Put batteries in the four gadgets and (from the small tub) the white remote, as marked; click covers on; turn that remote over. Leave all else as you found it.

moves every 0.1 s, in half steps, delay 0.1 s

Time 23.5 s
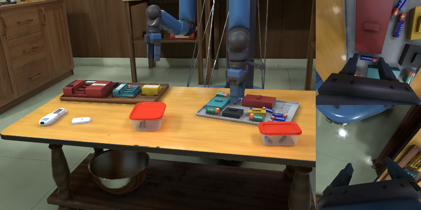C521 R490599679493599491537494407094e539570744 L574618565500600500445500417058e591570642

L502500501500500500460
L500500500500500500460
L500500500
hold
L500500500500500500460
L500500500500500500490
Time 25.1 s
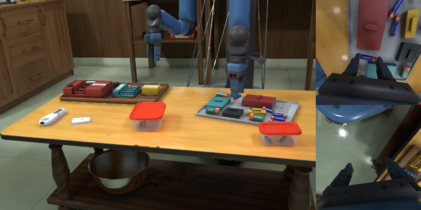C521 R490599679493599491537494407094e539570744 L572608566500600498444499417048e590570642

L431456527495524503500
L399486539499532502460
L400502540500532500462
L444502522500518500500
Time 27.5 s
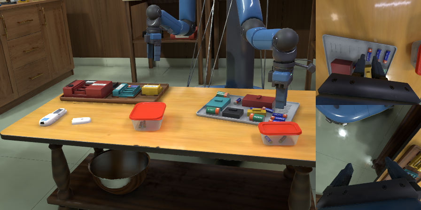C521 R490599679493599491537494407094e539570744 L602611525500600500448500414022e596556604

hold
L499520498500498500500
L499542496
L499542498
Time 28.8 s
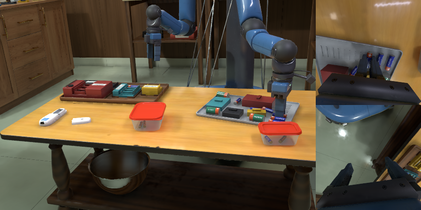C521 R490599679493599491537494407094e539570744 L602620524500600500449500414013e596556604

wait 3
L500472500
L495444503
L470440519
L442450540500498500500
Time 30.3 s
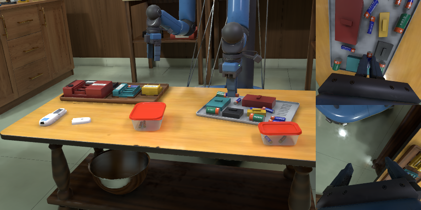C521 R490599679493599491537494407094e539570743 L559607552501600500456500410013e583566627

L395500569500496500500
L395500569502494501500
L395498569502494501500
L395498569499494502500
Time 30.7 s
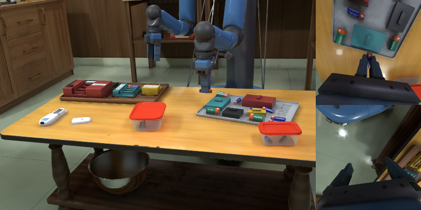C521 R490599679493599491537494407094e539570744 L534606570501600500460500408013e579567632

L395500569499494502500
L395500569502494501500
L393498569502494501500
L393498569
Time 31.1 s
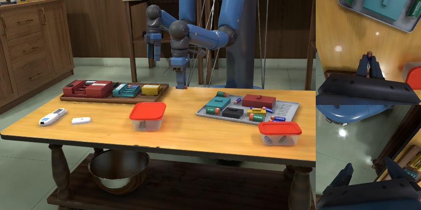C521 R490599679493599491537494407094e539570744 L514606583501600500464500407013e571566634

L393496569499496502500
L395494569499494502500
L395498569502494501500
L395502569502494501500
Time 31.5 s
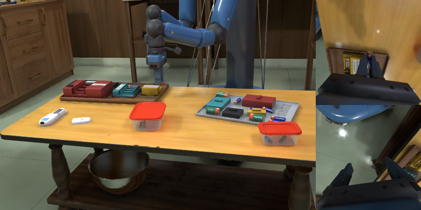C521 R490599679493599491537494407094e539570744 L491605598501600499467500406013e558561635

L395508567499494502500
L401514563499494502500
L420514551
L445510537
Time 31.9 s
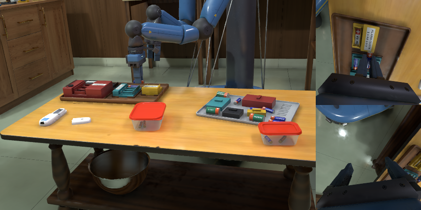C521 R490599679493599491537494407094e539570744 L468608614501600500471500404013e543554637

L470506519501498502500
hold
L500500500500500500500
hold
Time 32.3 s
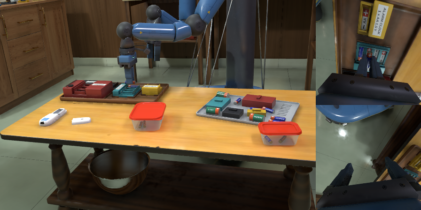C521 R490599679493599491537494407094e539570744 L464609616500600500472500404013e541552638

hold
hold
hold
L501510498
L501522498501502502500
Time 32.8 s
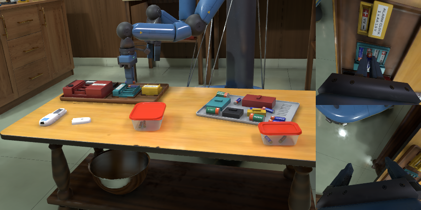C521 R490599679493599491537494407094e539570744 L464610616500600500472500404013e541552637

L502524501
L502520501499500502510
L500510500499500502503
L500502500500500500500
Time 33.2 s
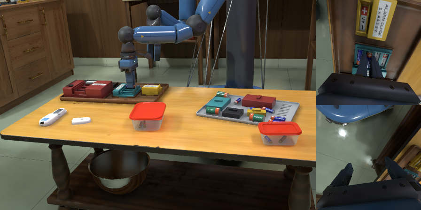C521 R490599679493599491537494407094e539570744 L464614616499600500471500404013e542553638

L500500500
hold
hold
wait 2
L500492500
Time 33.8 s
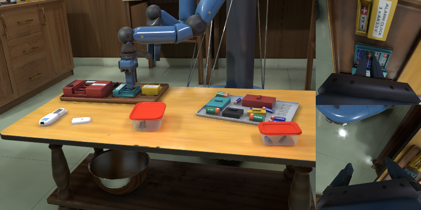C521 R490599679493599491537494407094e539570744 L464614616499600500471500404016e541553637

L500484500
L500482500
L501482498
L497488489
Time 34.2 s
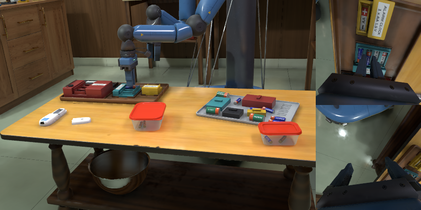C521 R490599679493599491537494407094e539570744 L464611616499600500471500404016e541553637

L495498480
L495508486501500498500
L499516496
L498518499
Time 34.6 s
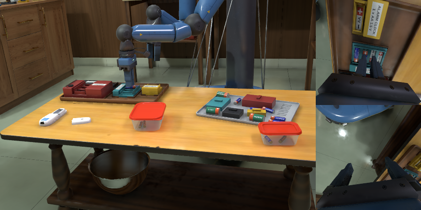C521 R490599679493599491537494407094e539570744 L463613613500600501471501404016e540551636

L500520500
L500522500
L500526500
L500524500
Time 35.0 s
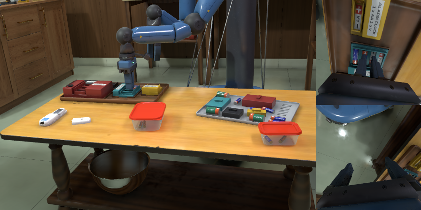C521 R490598679493599491537494407094e539570744 L463614613500600501471501404016e539551636

hold
hold
L500492500
L500462500
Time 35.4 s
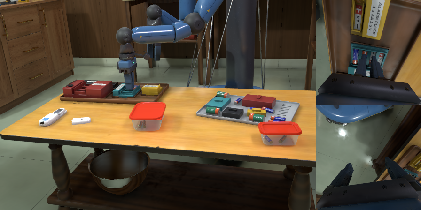C521 R490599679493599491537494407094e539570744 L463614613501600501471501404016e539551636

L500438500498500501500
L501434502
L499460502
L498486499
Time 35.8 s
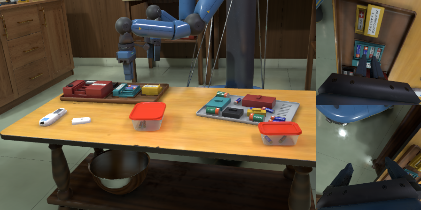C521 R490598679493599491537494407094e539570744 L463602613500600500471500404016e539551636

hold
hold
hold
B504496500
B511490500
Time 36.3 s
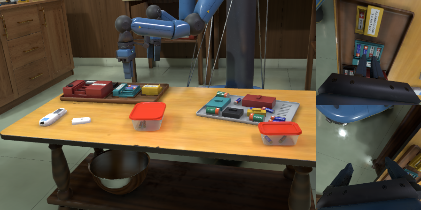C521 R489598679493599491537494407094e538570744 L463602613500600500471500404016e539551636

B518482500
B524475500
B530470499
B534467499
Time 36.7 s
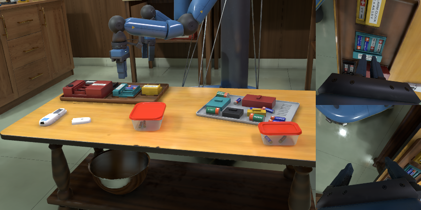C521 R478598683493599491537494407094e524570748 L451602617500600500471500404016e525551640

L500502500 B535465499
B535464500
B534465500
B532469500
